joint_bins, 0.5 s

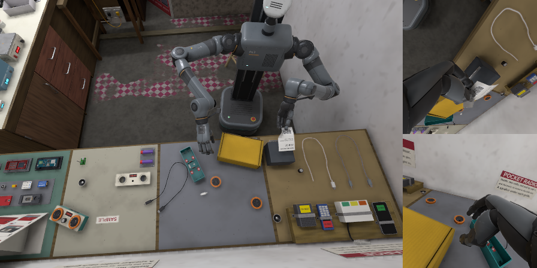R joints 60 81 -56 106 61 -38 66, 699 -249 151, 29 37 -88, 96 -10 28, 51, tips 17 13 123, 27 81 125, 6 81 124, -16 81 121. L joints 41 49 -17 126 -137 95 44, 562 130 161, 99 -10 -10, 11 2 99, 0, tips 17 -40 123, 24 -51 125, 6 -53 124, -13 -48 121. Torso joints 524. Base. Camera 1002 -238 1097, -36 -7 -93, -11 99 -3

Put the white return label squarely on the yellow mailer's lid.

128 128 128 128 128 128 128 137 128 128 128 128 128 128 128 128 128 128 128 128 142 137 158 89 176 128 72 0 128 128 128 128 128 128 128 128 128 128 128 128 128 128 128 128
